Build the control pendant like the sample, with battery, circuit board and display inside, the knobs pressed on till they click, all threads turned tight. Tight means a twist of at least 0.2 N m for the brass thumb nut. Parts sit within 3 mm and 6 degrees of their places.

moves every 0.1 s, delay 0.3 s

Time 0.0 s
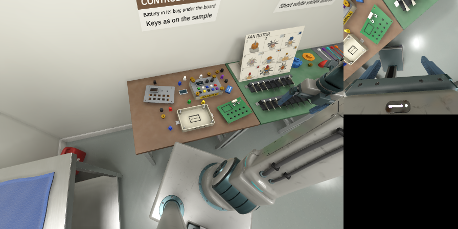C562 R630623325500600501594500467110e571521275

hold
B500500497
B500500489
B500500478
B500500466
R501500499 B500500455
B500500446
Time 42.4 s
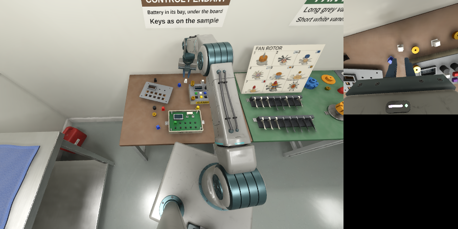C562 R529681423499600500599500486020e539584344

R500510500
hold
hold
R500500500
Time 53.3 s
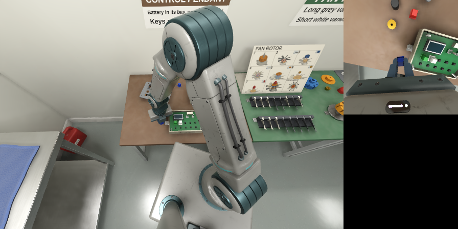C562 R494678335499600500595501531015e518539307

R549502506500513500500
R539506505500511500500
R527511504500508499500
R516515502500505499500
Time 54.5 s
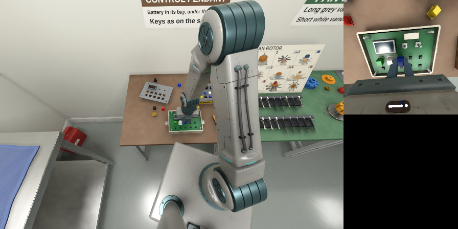C562 R524686339500600501600500504015e531543317

R500503499
R500504499
R500505500
R500506500
R500506500
R500504500
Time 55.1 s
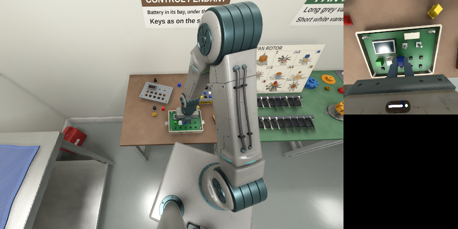C562 R524687339500600501600500504015e531544318

hold
hold
R500500500
hold
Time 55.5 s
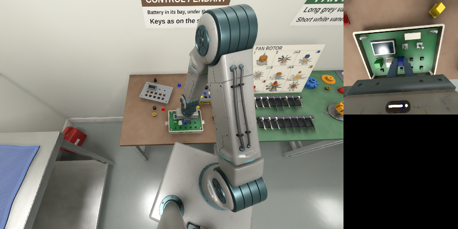C562 R523689339500600501600500504015e530545319

hold
hold
R500500500500500500510
R500500500500500500505
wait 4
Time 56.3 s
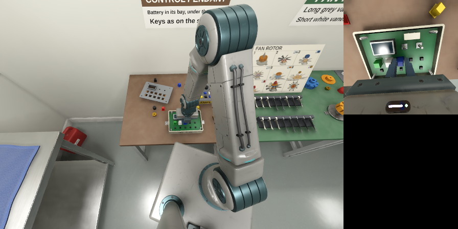C562 R523689339500600501600500504020e530545319

R501488500
R502477504
R508471517
R514474531
R518484543500499500500
R521494548
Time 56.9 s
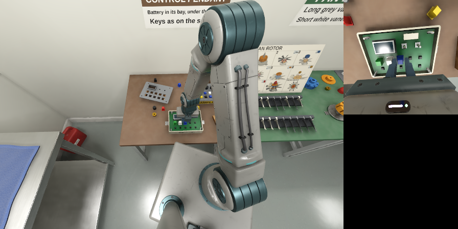C562 R524683341500600501600500504020e534540315

R522500550500499500500
R522501551
R521500551500499500500
R522500550500499500500
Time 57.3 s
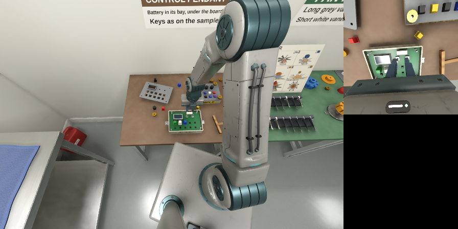C562 R532677358500600501600500505020e542542319

R522501550500499500500
R522501550500499500500
R521500551501499500500
R521500551501499500500
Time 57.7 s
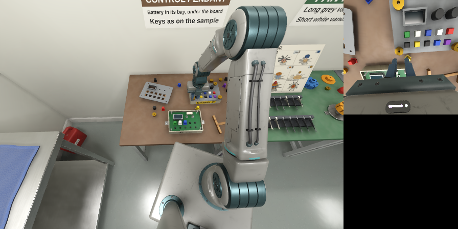C562 R541677380500600500600500506020e549551327

R522500550501499500500
R522501550
R521504549501499500500
R519509546
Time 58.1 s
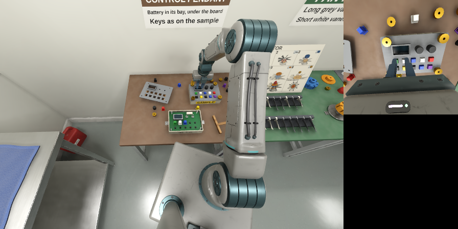C562 R550677401500600500600500508020e555563336

R514517532500499500500
R507524517
R502523506
R500518502
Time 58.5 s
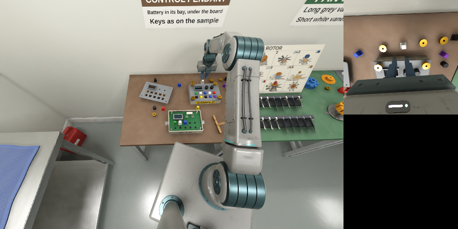C562 R559680420499600500600501509020e559581344

R500510500
hold
hold
hold
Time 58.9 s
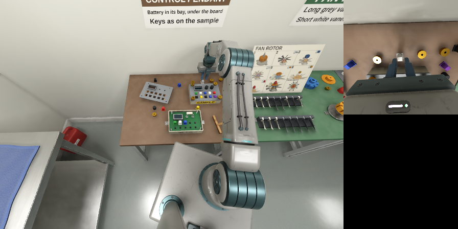C562 R560688423499600500600501509020e559588346

R499507500501501500512
R499514500500502500500
R499515500
R499510501500501500500
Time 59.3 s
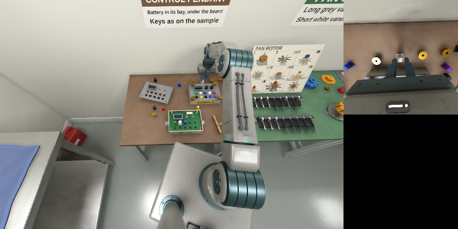C562 R560689423500600500600500509020e559588346

R499506499
R500502500
hold
hold
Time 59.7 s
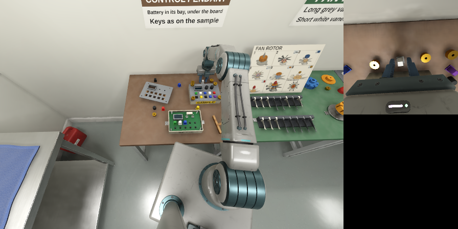C562 R559694423500600500600500507032e558591347

R500499500500500500480
hold
hold
hold
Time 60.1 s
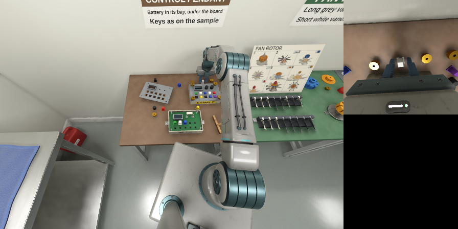C562 R559695423500600500600500507032e558592347

hold
R500500499500500500496
hold
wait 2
R500488500
